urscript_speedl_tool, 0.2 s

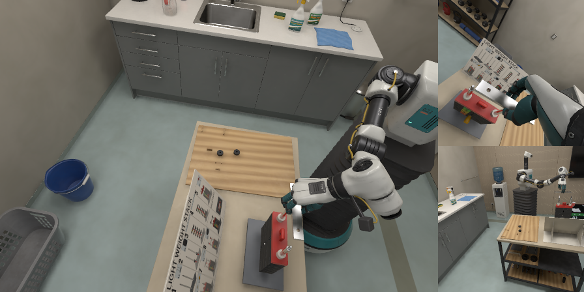R 275 639 254, 0 100 0, -99 0 12, 23, tips 16 27 124, 24 65 125, 6 66 125, -10 43 56, -22 42 51. Base. Camera 1048, 6 80 60, 100 -7 0

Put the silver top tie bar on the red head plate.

speedl(in_tool([-0.002, 0.002, 0.000, 0.00, 0.00, 0.00]), a=5)
rq_move(233)
set_thumb([0.000, 0.000, 0.000])
set_index([0.000, 0.000, 0.000])
set_middle([0.000, 0.000, 0.000])
set_ring([0.000, 0.000, 0.000])
set_little([0.000, 0.000, 0.000])
set_base([0.123, 0.071, -0.05])
